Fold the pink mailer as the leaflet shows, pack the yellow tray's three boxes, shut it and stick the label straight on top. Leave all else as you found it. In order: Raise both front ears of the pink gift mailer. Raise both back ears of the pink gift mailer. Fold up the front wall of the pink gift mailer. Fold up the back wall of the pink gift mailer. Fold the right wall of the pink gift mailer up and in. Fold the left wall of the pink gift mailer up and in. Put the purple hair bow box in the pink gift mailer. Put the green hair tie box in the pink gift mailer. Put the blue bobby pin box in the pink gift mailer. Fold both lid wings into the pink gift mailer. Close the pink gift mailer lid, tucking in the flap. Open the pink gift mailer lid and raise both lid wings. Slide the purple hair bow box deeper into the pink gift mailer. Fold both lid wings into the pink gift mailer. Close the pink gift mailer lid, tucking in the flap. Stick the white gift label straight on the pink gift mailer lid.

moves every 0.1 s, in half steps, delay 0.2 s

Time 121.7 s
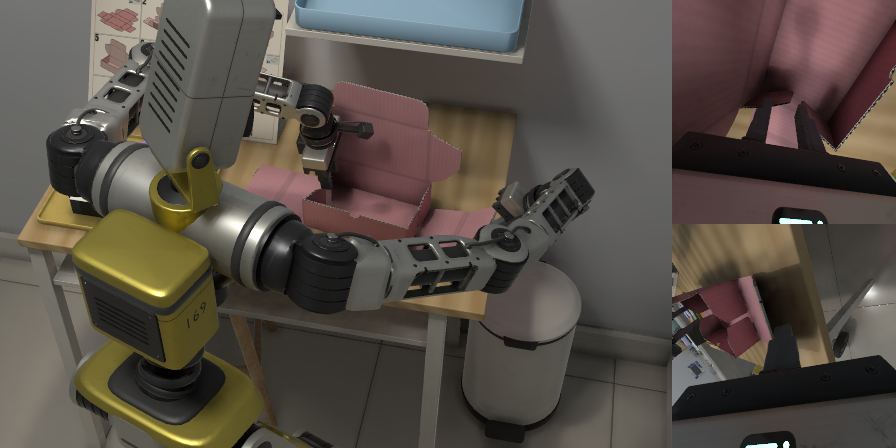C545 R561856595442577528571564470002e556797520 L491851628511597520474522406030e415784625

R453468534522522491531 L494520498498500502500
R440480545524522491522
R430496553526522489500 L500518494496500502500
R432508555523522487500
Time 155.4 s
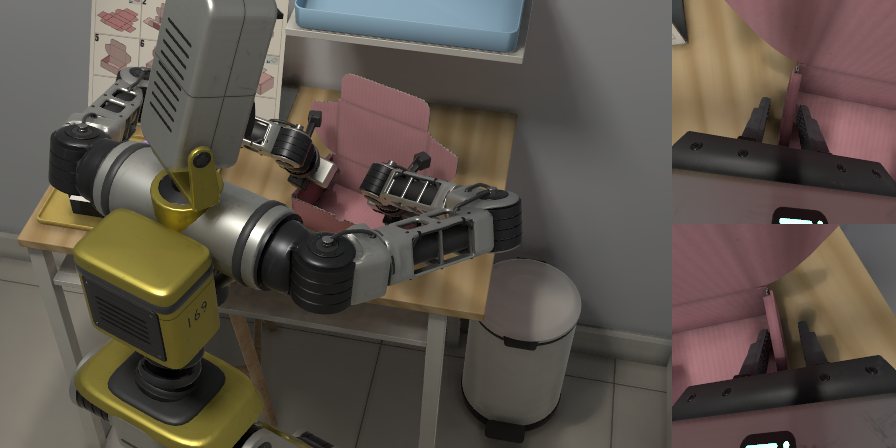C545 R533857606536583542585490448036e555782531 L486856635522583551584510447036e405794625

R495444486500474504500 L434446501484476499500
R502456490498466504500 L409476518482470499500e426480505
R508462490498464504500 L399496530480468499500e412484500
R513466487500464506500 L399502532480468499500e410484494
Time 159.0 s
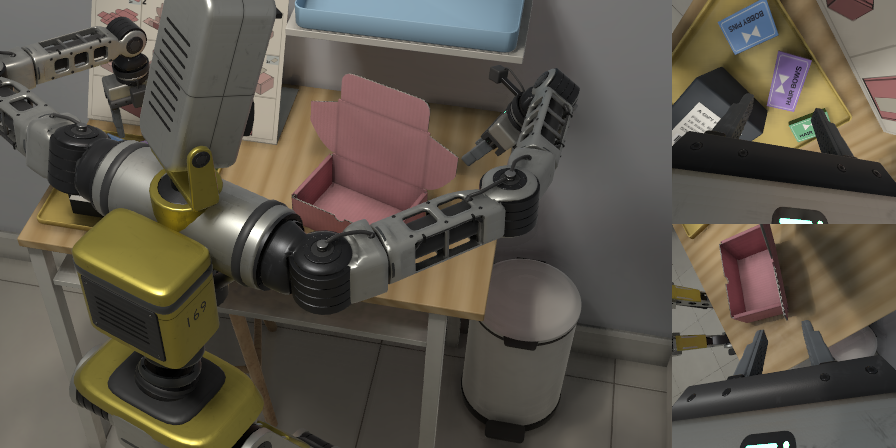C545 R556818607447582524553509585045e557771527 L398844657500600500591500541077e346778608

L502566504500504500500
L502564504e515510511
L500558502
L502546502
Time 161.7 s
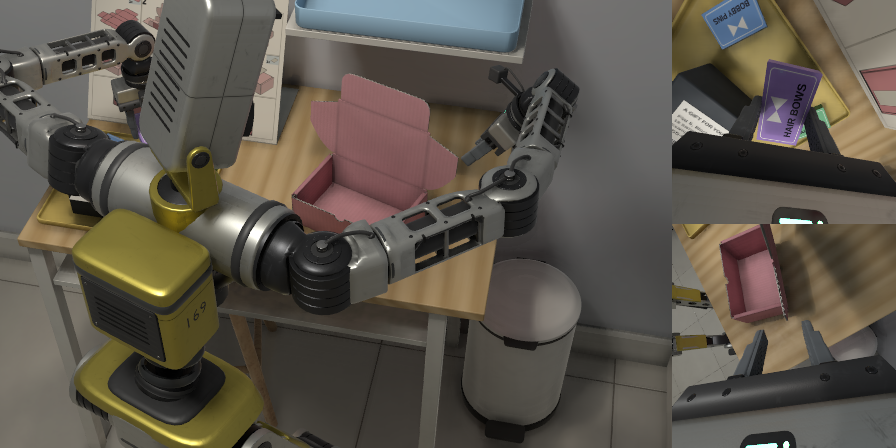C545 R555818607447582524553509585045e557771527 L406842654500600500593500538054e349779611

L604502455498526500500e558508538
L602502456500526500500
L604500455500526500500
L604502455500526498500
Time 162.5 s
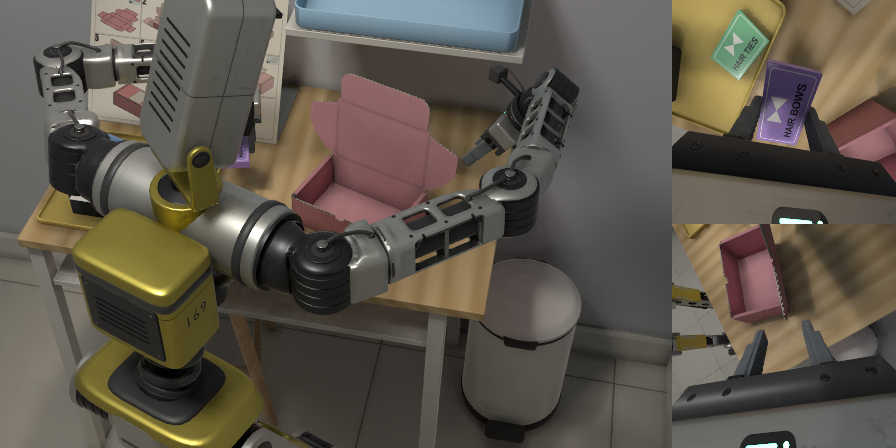C545 R555818607447582524553509585045e557771527 L448842637500600500600500503054e375784624

L602502456500526500500
L602502456500526498500
L602502454500526498500
L602502456500526498500
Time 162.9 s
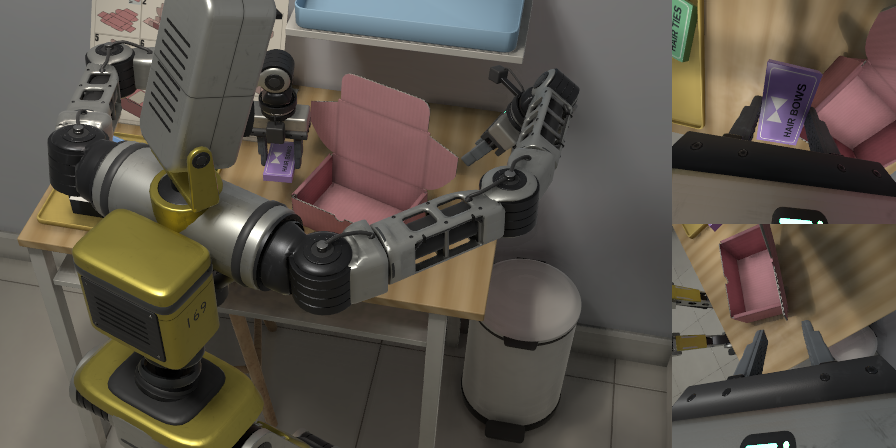C545 R555818607447582524553509585045e557771527 L471842627499600500599501484054e396785627

L602502456500526500500
L602502456500524500500
L600500456500524498500e596490460
L594500458502524498500
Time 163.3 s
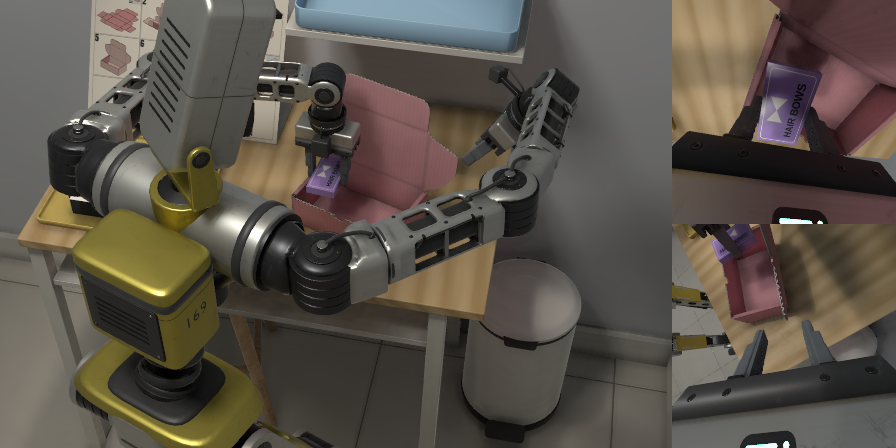C545 R555818607447582524553509585045e557771527 L496843616499600499593501463054e425787621

L581500466502520498500
L563502473500516498500
L535500486500510498500
L512500495
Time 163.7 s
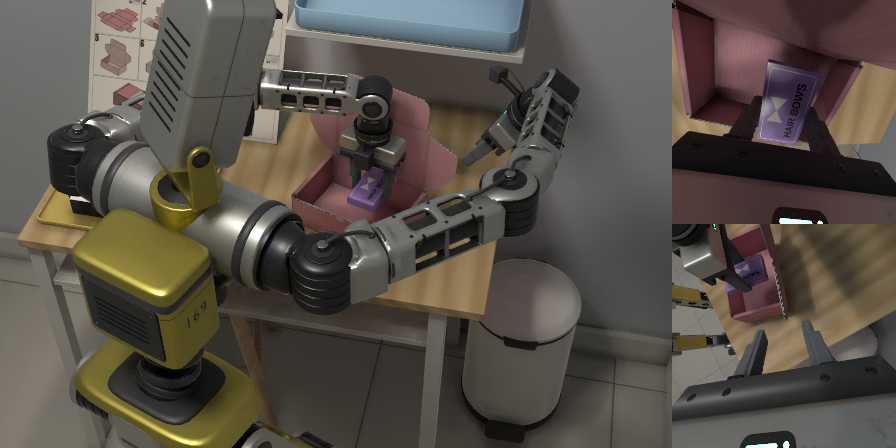C545 R556818607447582524553509585045e557771527 L514843609500600500586500449054e442785612

hold
hold
L496518500
L492540498
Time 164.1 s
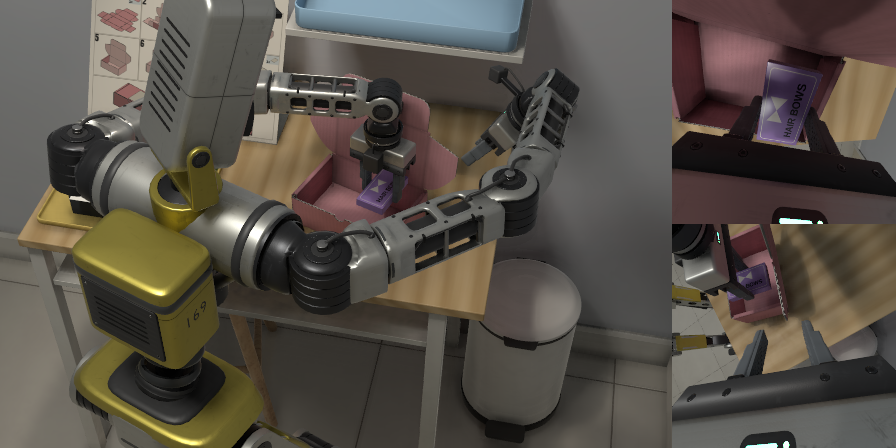C545 R555818607447582524553509585045e557771527 L515843608500600500585500447054e443785611

L492558500
L498566500
L500564500
L500558500
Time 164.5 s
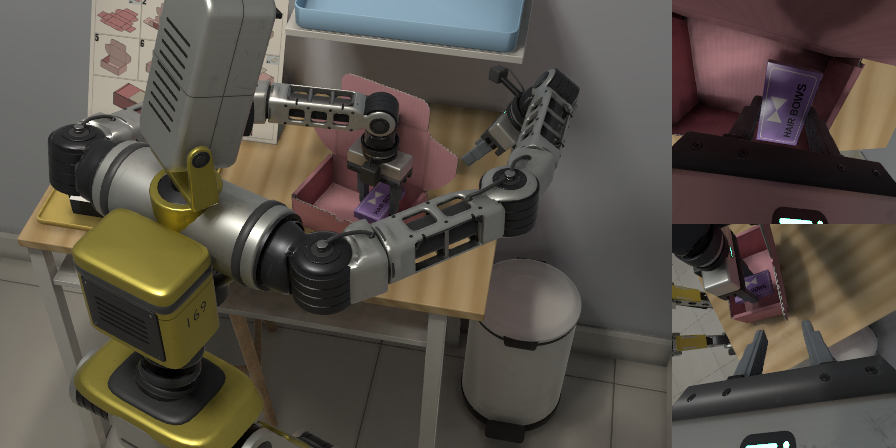C545 R555818607447582524553509585045e557771527 L514854608500600500585500448054e442791609

L500548500
L500536500500500500514
L500518500
L500506500
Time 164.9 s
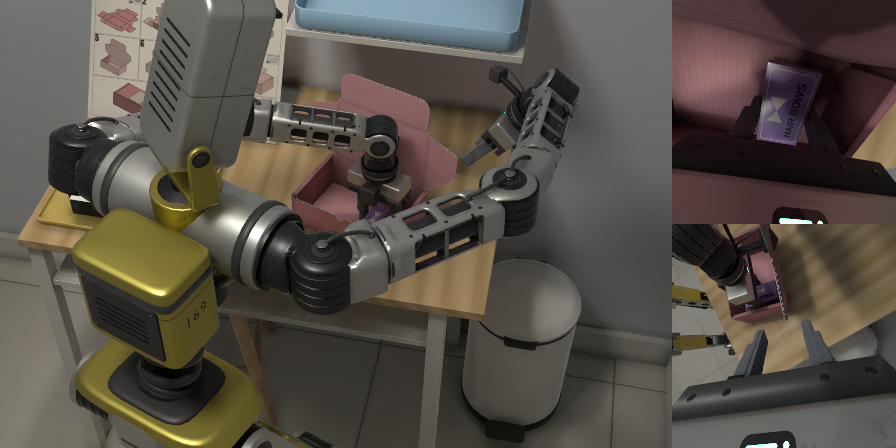C545 R555818607447582524553509585045e557771527 L514865608500600500585500448055e443797607

hold
L500494500
L500466500e499476512
L500432500500502500500
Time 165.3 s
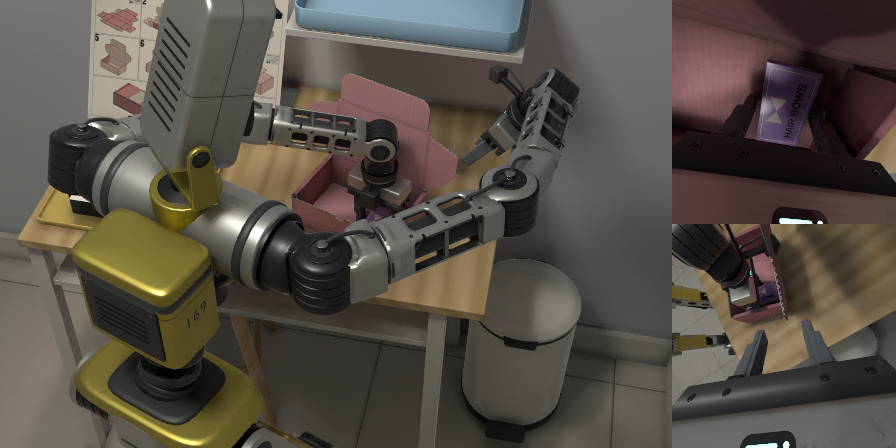C545 R555818607447582524553509585045e557771527 L514866608500600500585500447068e443797606

L498410502500510500500
L490404504500518500539
L469420515500528500500
L443446524500534502500
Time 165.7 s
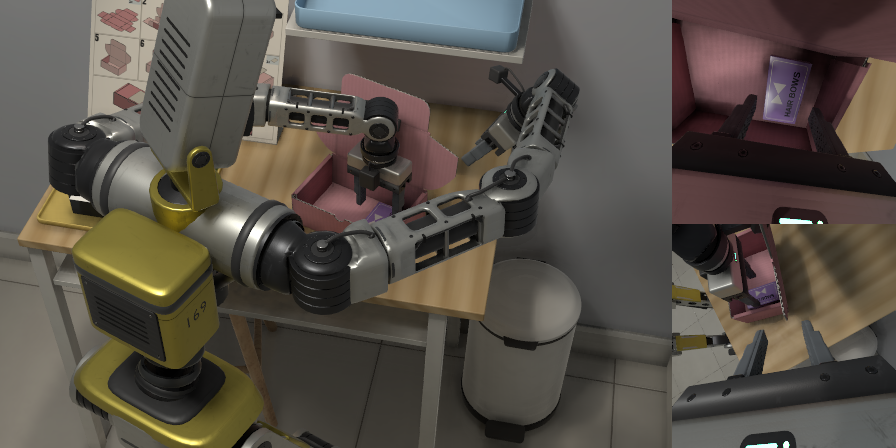C545 R556818607447582524553509585045e557771527 L513848609501600500581500442076e441788611

L423474533500538502500
L416494538498538500500e418492546
L414502540498538500500
L414504540500538502500
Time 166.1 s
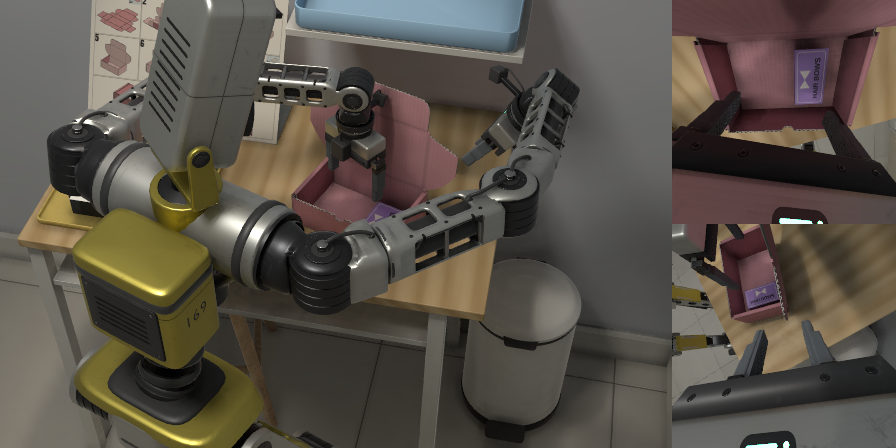C545 R555818607447582524553509585045e557771527 L498840615501600500562500422107e426784621

L414504538500538502500
L414504538500538500500
L414504538500538500500
L414504540500538502500
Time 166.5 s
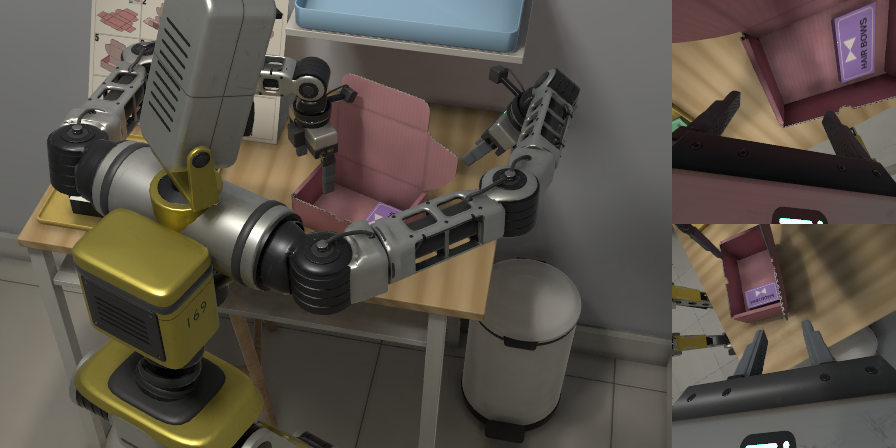C545 R556818607447582524553509585045e557771527 L479841623501600500537500407107e407784627

L414504540500538502500e416484504
L414502538500538502500e414488498
L414502538500538500500e416492492
L414504540500538500500e419490487
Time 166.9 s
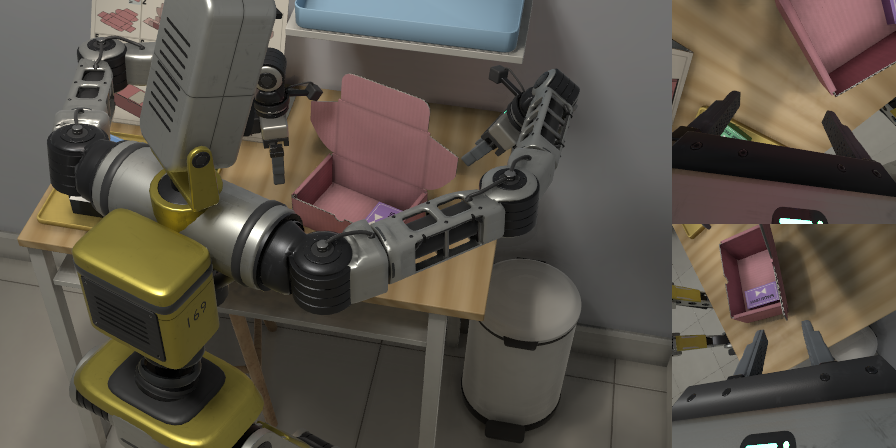C545 R555818607447582524553509585045e557771527 L460842631500600500509500400107e388782627

L414504540500538502500
L414502540500540502500
L414502538500540500500
L416504538500538500500
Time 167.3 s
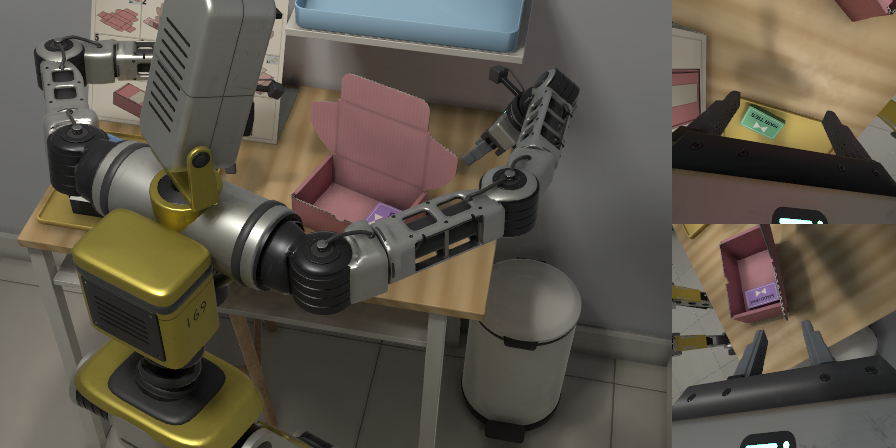C545 R555818607447582524553509585045e557771527 L444842639500600500484500401107e375781625

L425504533500532502500
L439502527500526502500
L465500516500516500500
hold
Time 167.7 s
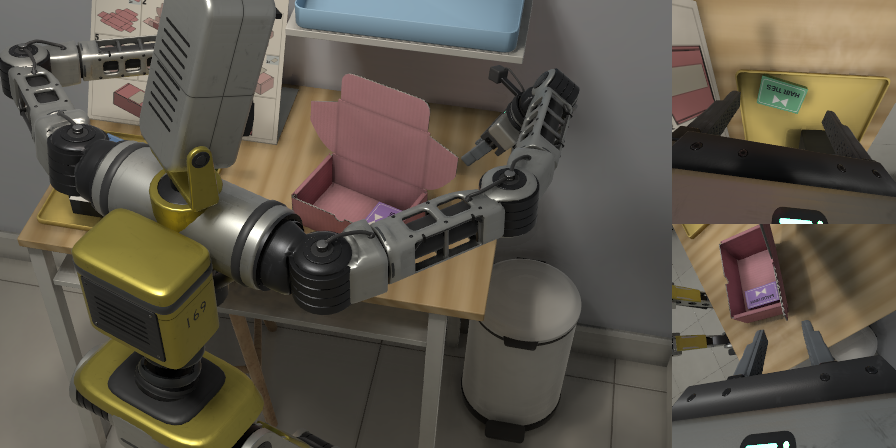C545 R555818607447582524553509585045e557771527 L425843647500600500456500410107e359779618

hold
hold
L500500500
hold
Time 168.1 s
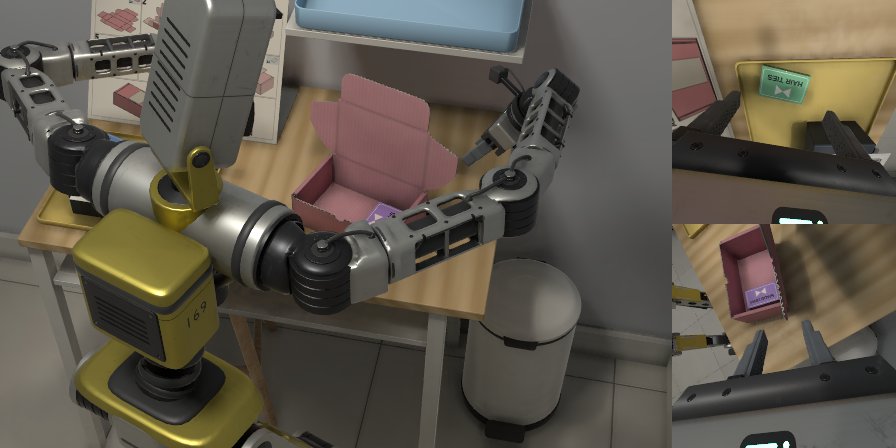C545 R555818607447582524553509585045e557771527 L423843647500600500454500411107e358779617

L500510500
L502528500
L504546500
L504560498
L502566498
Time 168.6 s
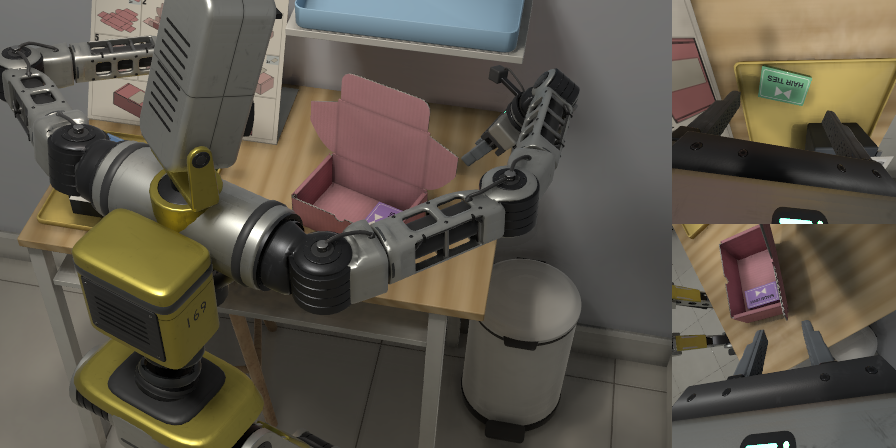C545 R555818607447582524553509585045e557771527 L424846647500600500454500411107e359780618

L502562500e514514505
L500552502
L500540500
L500528498
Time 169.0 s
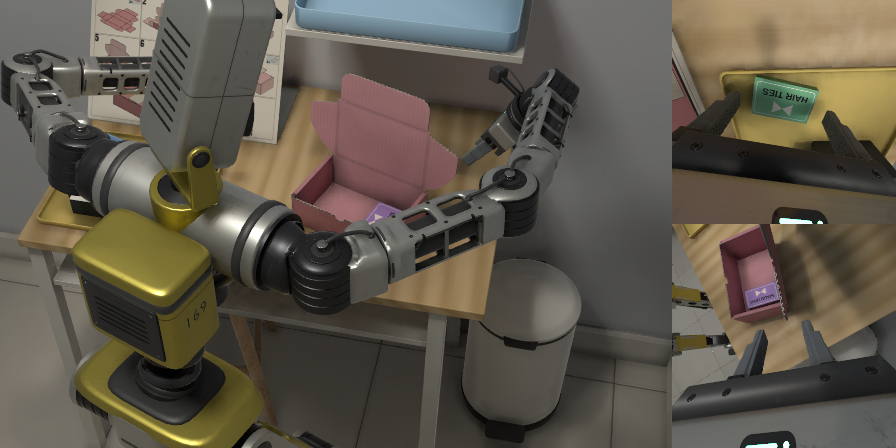C545 R555818607447582524553509585045e557771527 L424859647500600500454500411107e361784618

hold
hold
L500500500500500500460
L500500500500500500460
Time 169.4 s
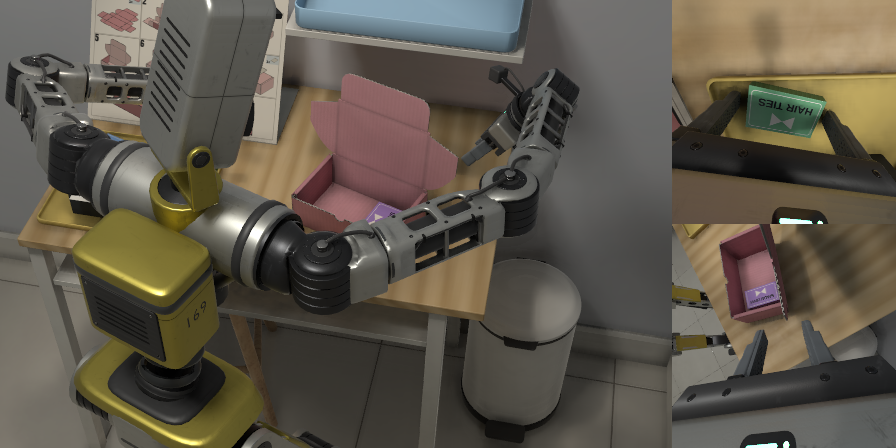C545 R555818607447582524553509585045e557771527 L424865647500600500454500411107e363786619

L500500500500500500460
L500500500500500500490
L500500500500500500490
L500500500500500500490
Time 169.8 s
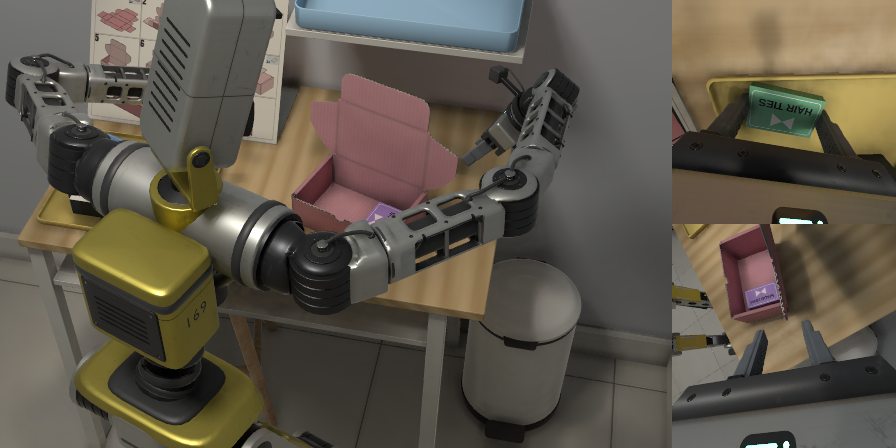C545 R555818607447582524553509585045e557771527 L424865647500600500454500411082e363786619

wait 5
L500472500
L500444500
L500418500
L506406498
L528416489500490500500
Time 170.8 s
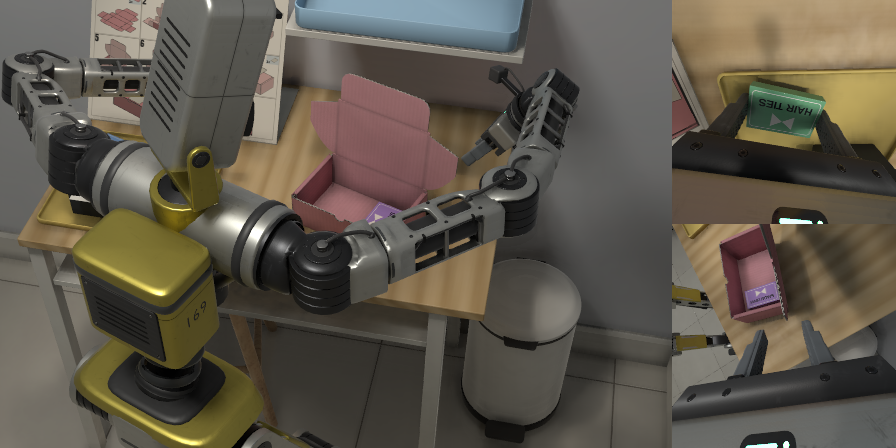C545 R555818607447582524553509585045e557771527 L424855647500600500454500411082e360782618

L551442478500480500500
L567470471500472502500
L573492469498466500500e559500525
L575502467500462500500
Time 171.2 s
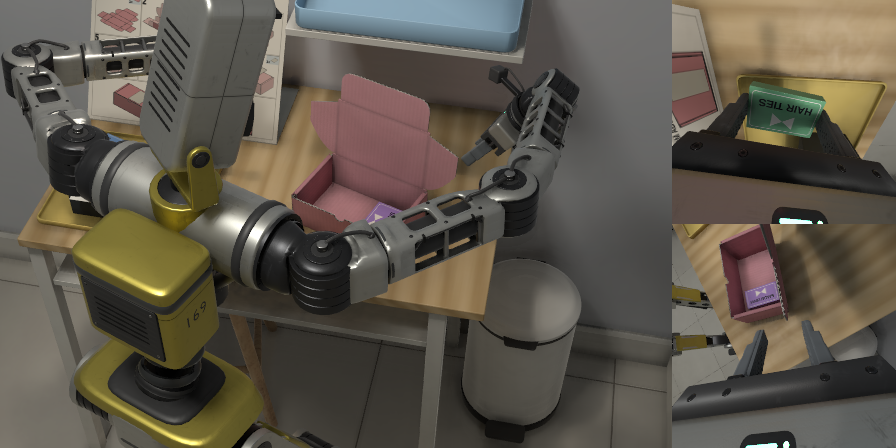C545 R555818607447582524553509585045e557771527 L432842644500600500463501407082e362780620

L575502467500462500500
L575502467500462498500
L575502467500462498500
L575502467500462500500
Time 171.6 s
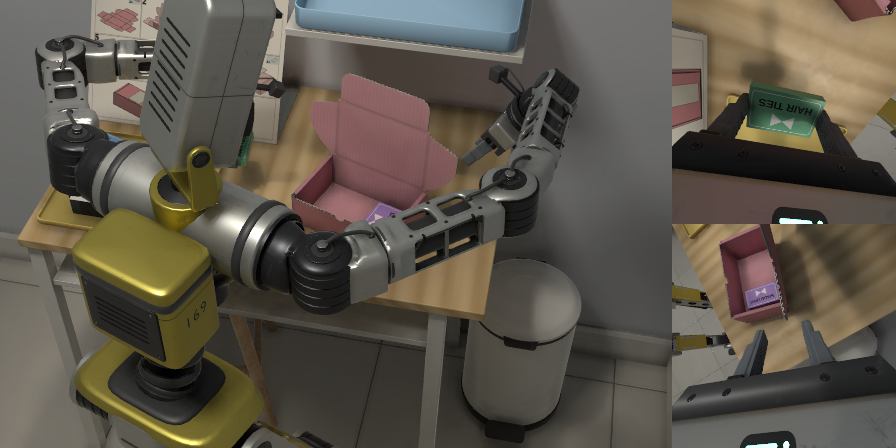C545 R555818607447582524553509585045e557771527 L450842636500600500494500400082e379781626

L575502467500462500500
L575502467500462498500e574500505
L575502467500462498500e572498501
L575500467500462500500e574508495
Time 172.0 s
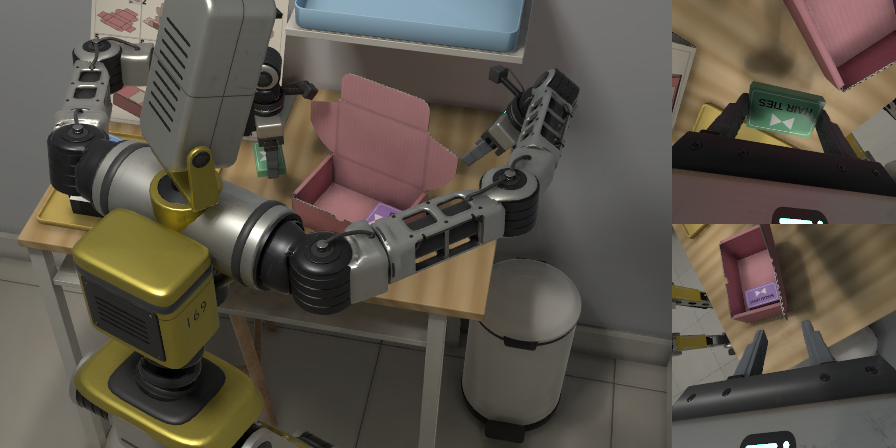C545 R555818607447582524553509585045e557771527 L467842629500600500523500403082e395783628

L575502467500462500500e574508491
L573502467500462500500
L575500467500464498500
L575502467500464498500
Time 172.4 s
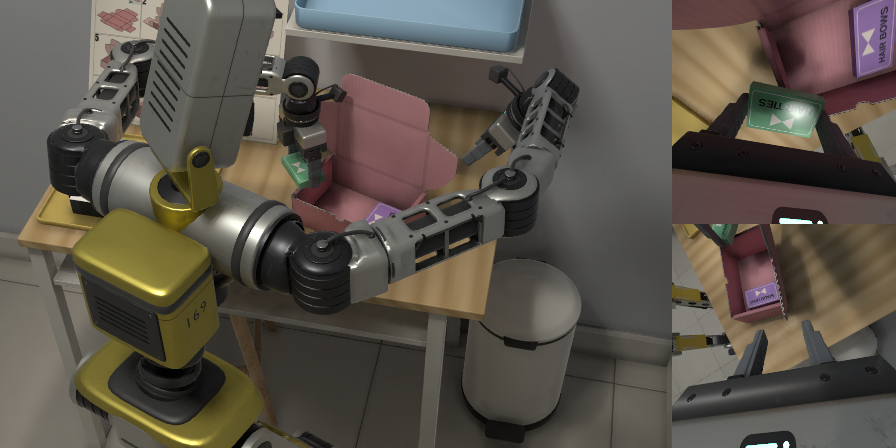C545 R555818607447582524553509585045e557771527 L483843622499600500550500413082e411784626

L575502467500462498500
L575502469500462500500
L573502469500464500500
L567502469500466500500
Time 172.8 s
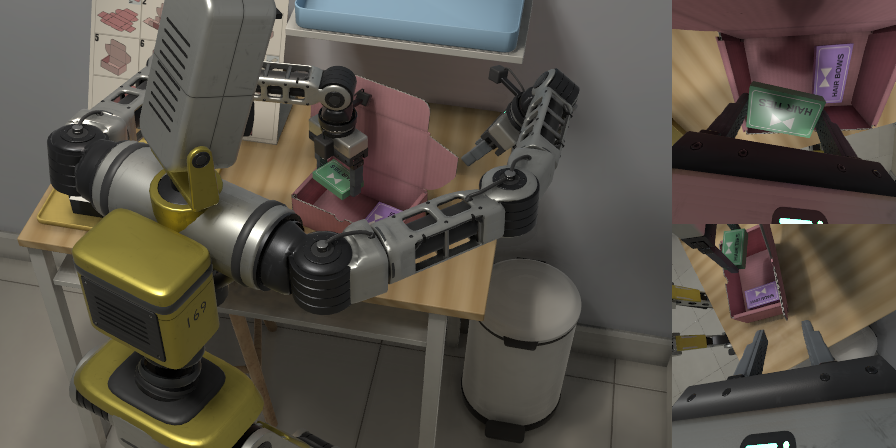C545 R555818607447582524553509585045e557771527 L499843615500600500572500431082e428786620

L557500474500470498500
L533500485500482498500
L512500495
hold
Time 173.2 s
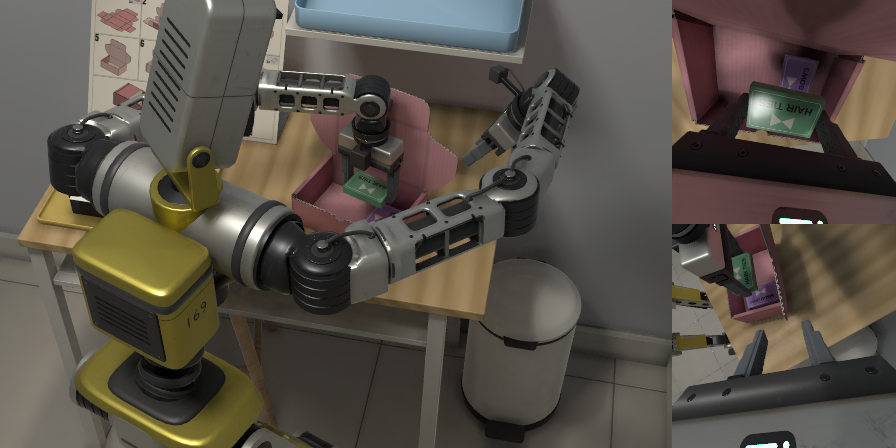C545 R556818607447582524553509585045e557771527 L511843610500600500585500447082e438786614

hold
L500522502
L502546502e504514494
L502562500
L500564500
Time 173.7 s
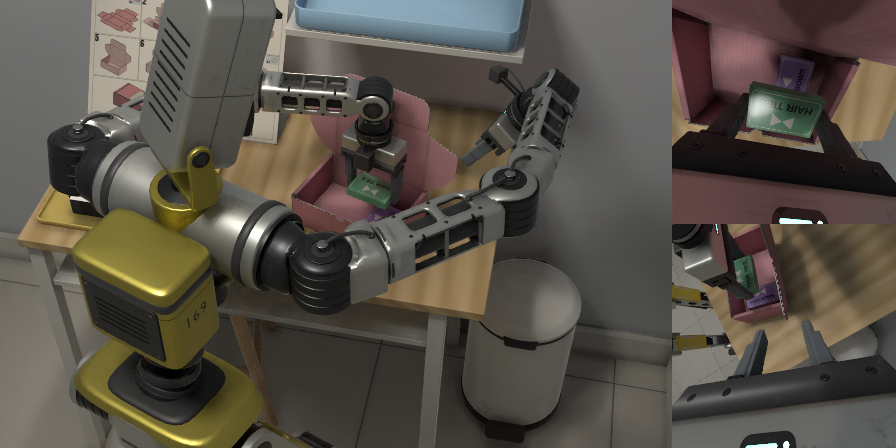C545 R555818607447582524553509585045e557771527 L511846610500600500585500447082e440788613

L498556500
L500542500502500500514
L500524500
hold
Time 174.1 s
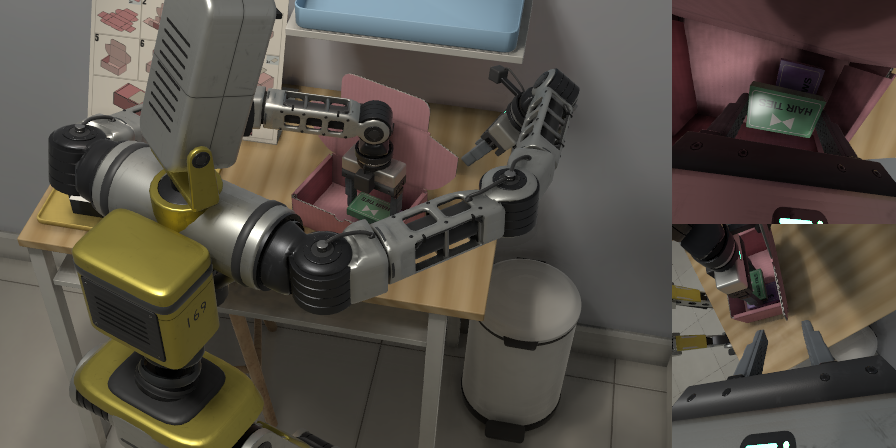C545 R555818607447582524553509585045e557771527 L511859610500600500585500447082e440794610

hold
L500494500
L500468500
L498436502
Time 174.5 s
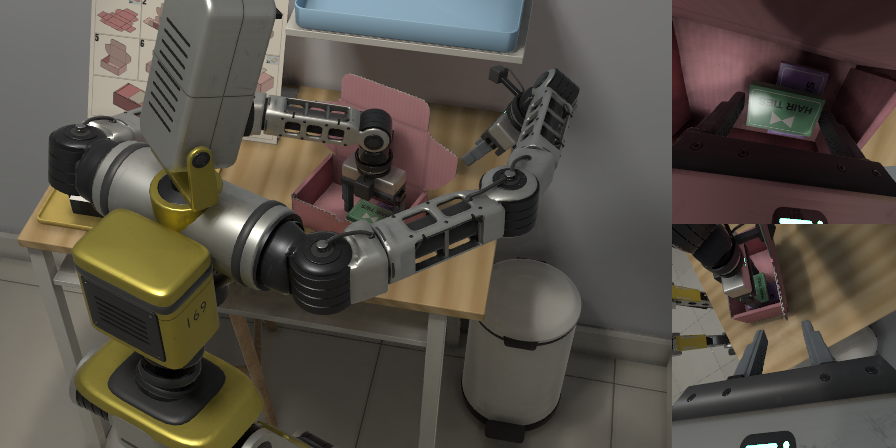C545 R555818607447582524553509585045e557771527 L511861610500600500585500447096e440794610

L488414507
L472412511e473458531
L445440522e446468542
L419472534498500500470e420486548
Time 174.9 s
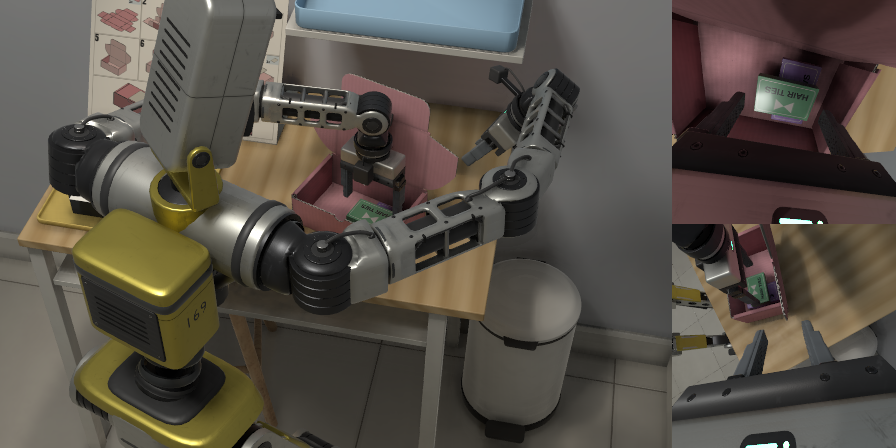C545 R556818607447582524553509585045e557771527 L510847611500600501585500447096e436787615

L404492540e408500544
L402500540e405502536
L402504540e405502528
L402504542e403496522
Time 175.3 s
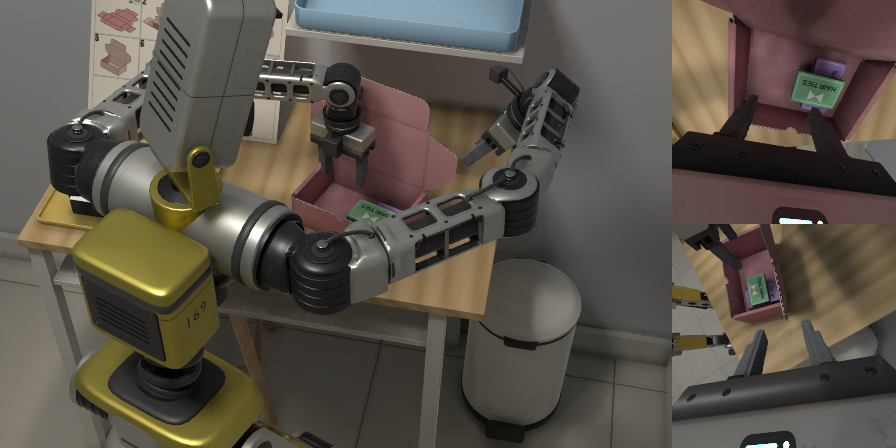C545 R555818607447582524553509585045e557771527 L492840618501600500585500447066e417785624

L402502542
L402502540
L402504540
L402504540
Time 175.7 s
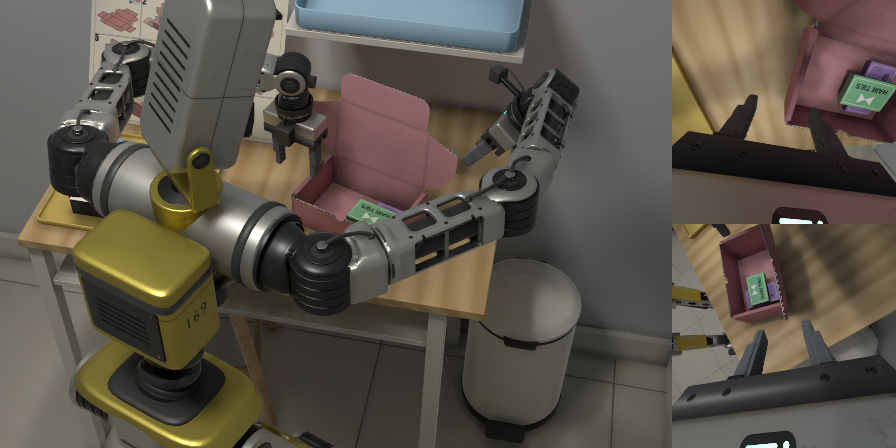C545 R555818607447582524553509585045e557771527 L471841627501600500585499447066e395784627

L404502540
L404502540500502502500
L404502542e417482478
L402502542
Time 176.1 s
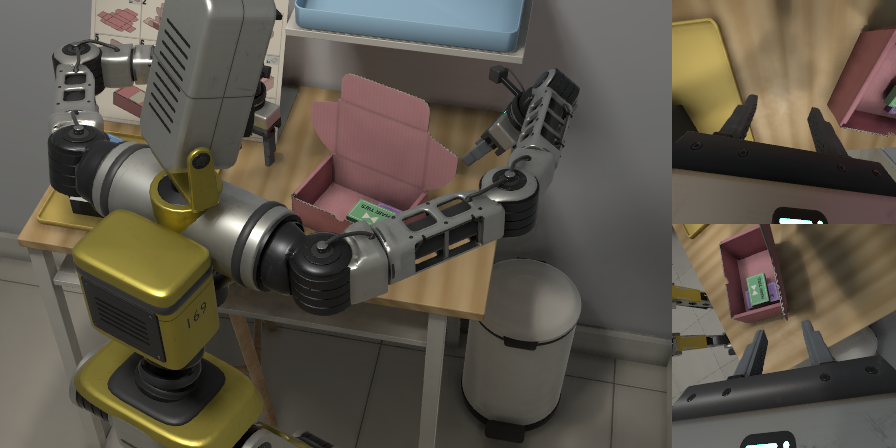C545 R555818607447582524553509585045e557771527 L452841634501600500585499447066e380784626

L402502540
L402504540
L404502542
L404502540
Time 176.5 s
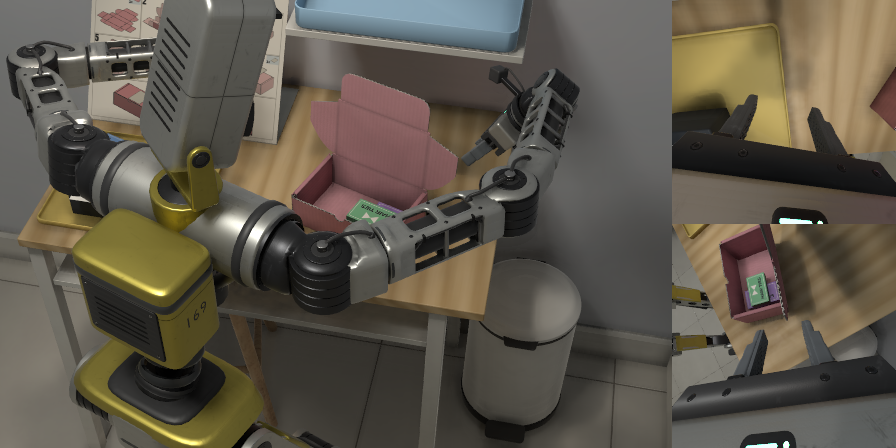C545 R555818607447582524553509585045e557771527 L428842644500600500585500447066e359780617

L402502540
L402502542
L402502542
L404502540
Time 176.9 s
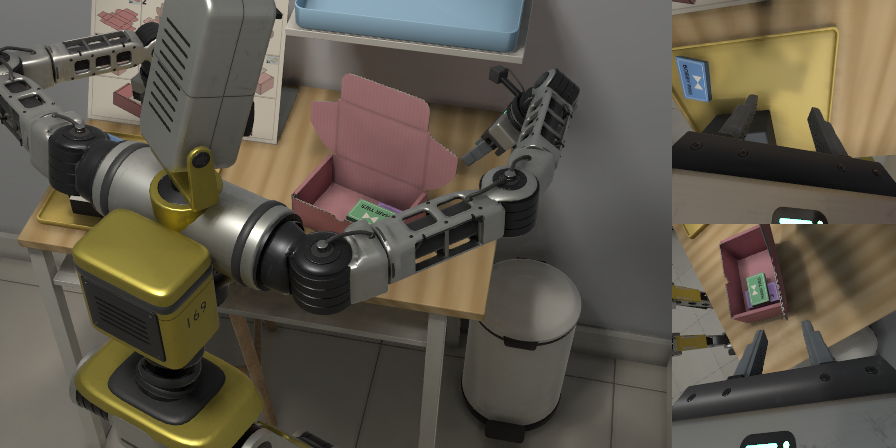C545 R555818607447582524553509585045e557771527 L409842652500600500585500447066e350778611

L406502538
L411502536
L425502531
L441500525
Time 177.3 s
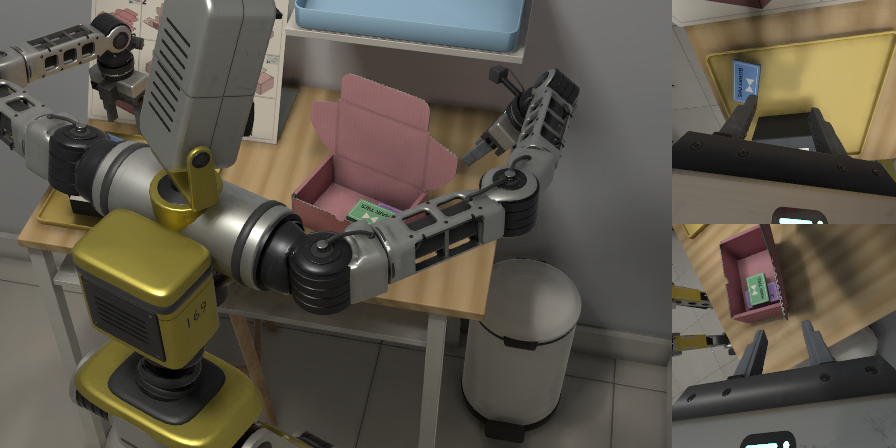C545 R555818607447582524553509585045e557771527 L385843661500600499585499447066e342776604

L467500513
hold
L500500502
hold
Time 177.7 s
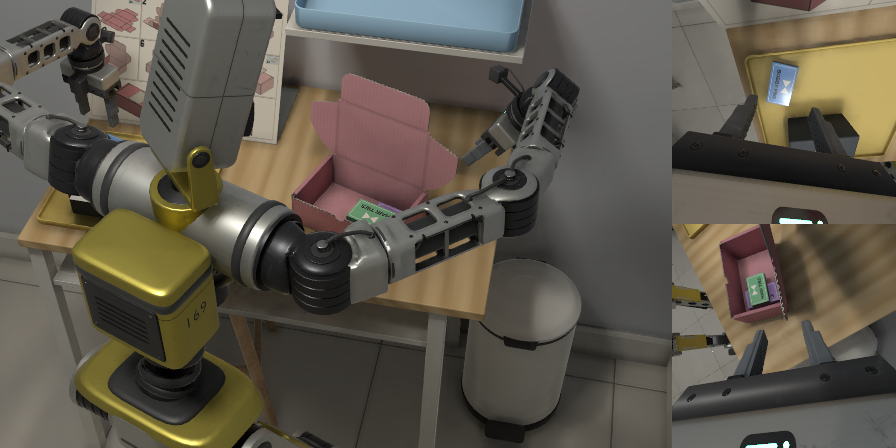C545 R555818607447582524553509585045e557771527 L375843665500600500585499447066e341776603

L500504500500500500504
L502518502
L502536506500498500500
L502554510500498500497
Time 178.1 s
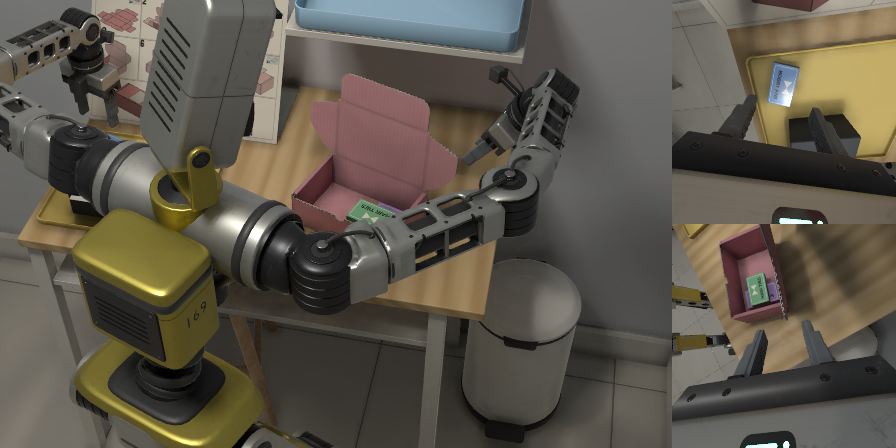C545 R555818607447582524553509585045e557771527 L375844665500600500585500447070e341776603

L500566510500498500500
L500564508e517512515
L502558504e517510515
L502546502
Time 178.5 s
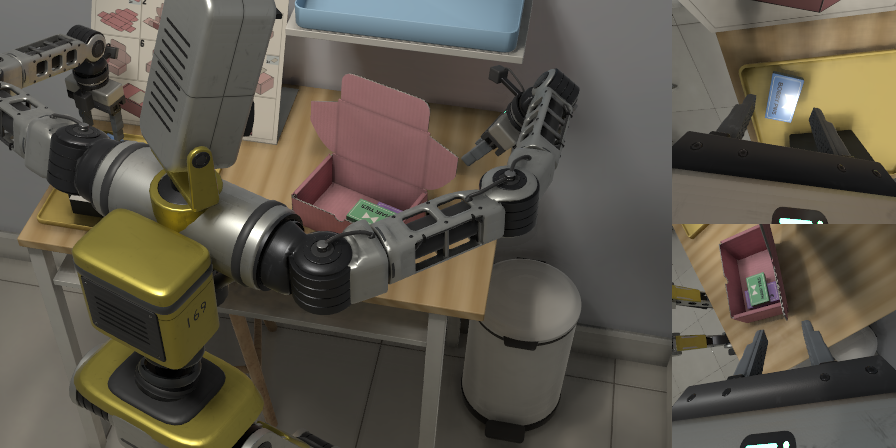C545 R555818607447582524553509585045e557771527 L375858667500600499585499448070e345779607

L500536500
L498518500
hold
hold
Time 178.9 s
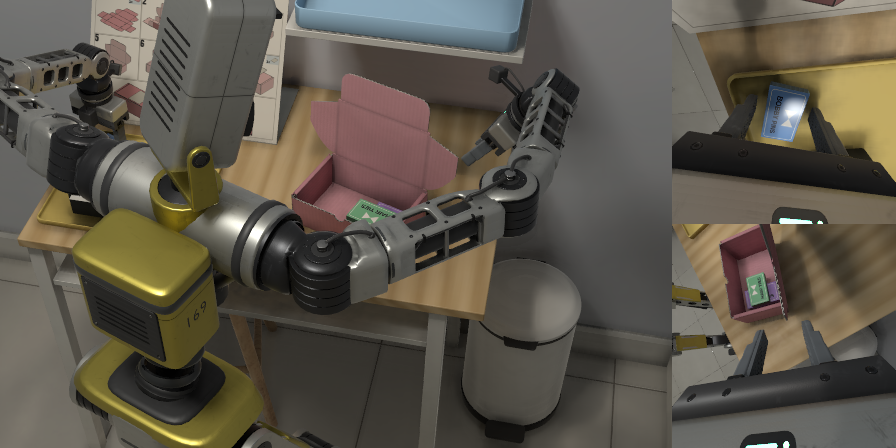C545 R555818607447582524553509585045e557771527 L375865668500600499585500448067e347781608

L500500500500500500460
L500500500500500500460
L500500500500500500460
L500500500500500500490
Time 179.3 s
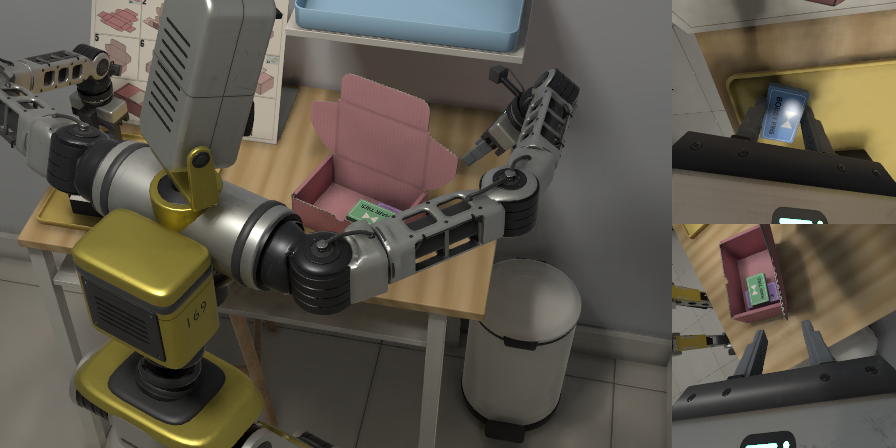C545 R555818607447582524553509585045e557771527 L375865668500600500585500448044e347781608

L500500500500500500490
L500500500500500500490
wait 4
L500476500
L500448500
L500422500
L506410498
L530416491
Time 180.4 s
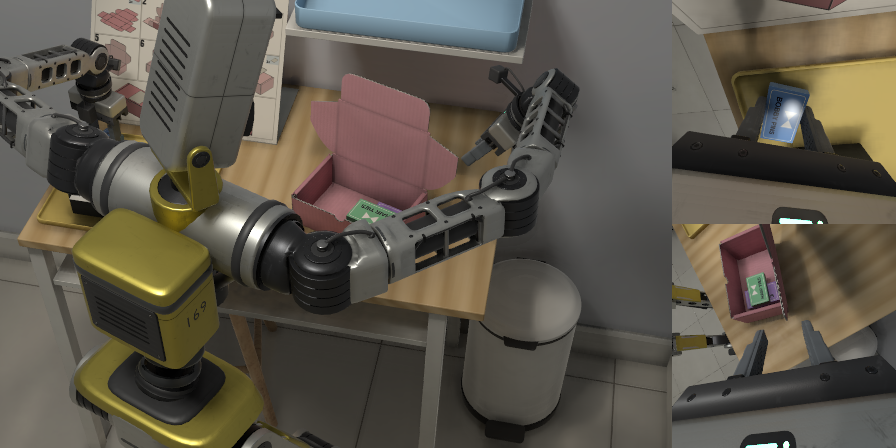C545 R555818607447582524553509585045e557771527 L375858668500600500585500448044e344778606

L555434480
L577464471
L591490464500500500500
L599502464
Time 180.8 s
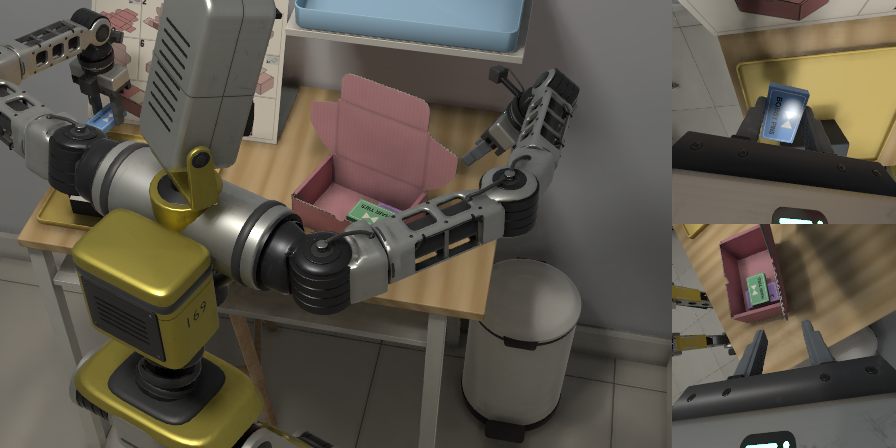C545 R555818607447582524553509585045e557771527 L383842665500600500585500448044e344776606

L598502462
L598502462e537506530
L598502462e546504534
L598502462
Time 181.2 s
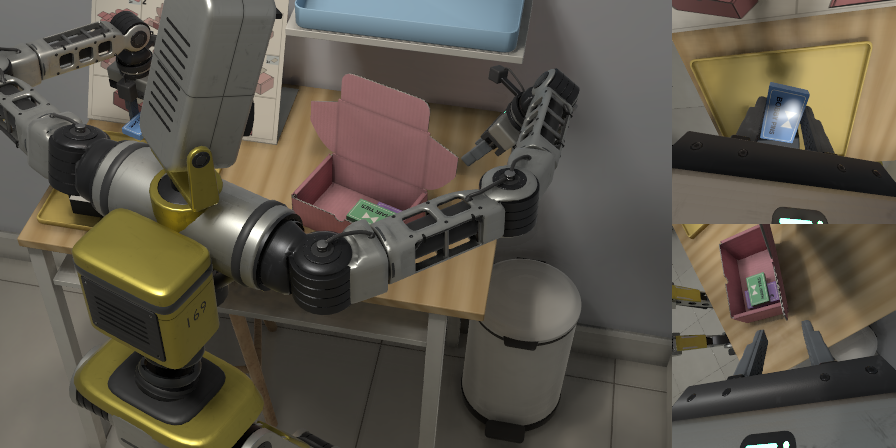C545 R555818607447582524553509585045e557771527 L405841657500600500585500448044e351778612

L598502462
L597502464
L599502464
L598502462
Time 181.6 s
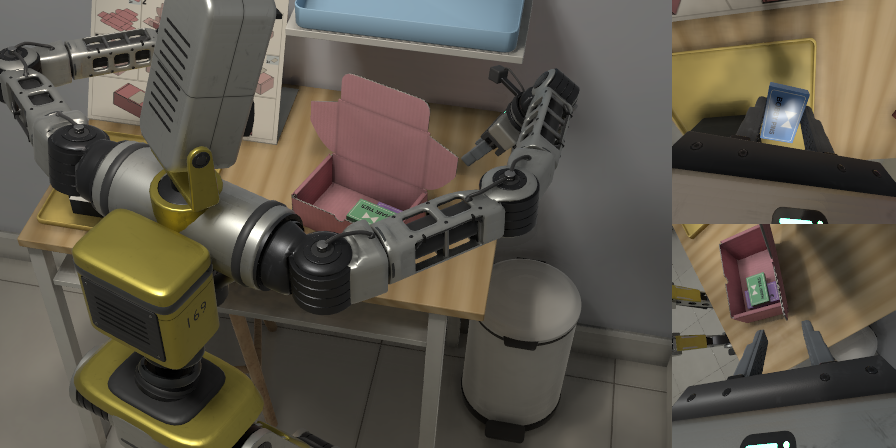C545 R555818607447582524553509585045e557771527 L426842649500600500585500448044e363781620

L598500462e579506527
L596500462500502498500
L597502464
L598502462
